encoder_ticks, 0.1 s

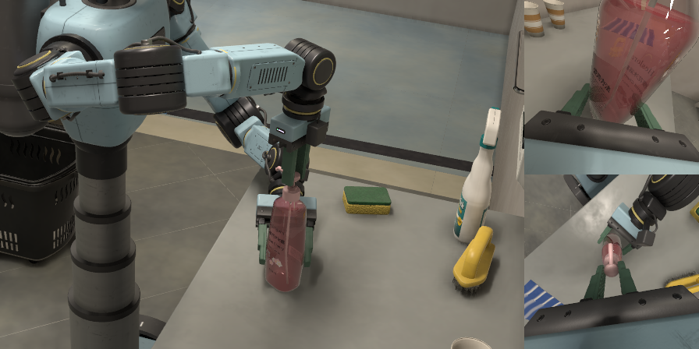R joints -60 145 67 101 -67 81 81, 439 -160 1137, -1 0 -100, 36 93 -1, 23. L joints 36 7 -55 91 -126 44 -22, 442 -169 965, 25 -86 -44, -96 -28 -1, 71. Torso joints 355. Camera 689 -1436 1893, -20 84 -51, 96 28 8
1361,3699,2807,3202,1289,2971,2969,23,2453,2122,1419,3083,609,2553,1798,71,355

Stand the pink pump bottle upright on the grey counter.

1361,3697,2808,3203,1291,2968,2656,18,2453,2122,1419,3081,614,2553,1796,61,356
